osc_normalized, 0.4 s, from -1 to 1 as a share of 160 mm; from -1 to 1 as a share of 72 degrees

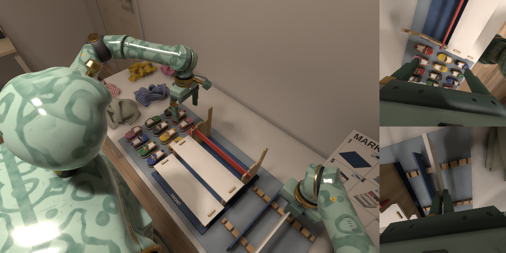R 505 -315 149, 1 2 -100, 0 -100 -2, 6. L 501 163 236, -6 -9 -99, -98 -20 8, 110. Base. Camera 145 -281 799, 42 50 -76, 75 -66 -2

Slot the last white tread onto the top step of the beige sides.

[0.046, 0.291, 0.572, 0.206, 0.004, -0.001, 0.99, -0.039, -0.603, 0.189, -0.131, 0.136, 0.358, -1.00, 0.000, 0.000, 0.000]
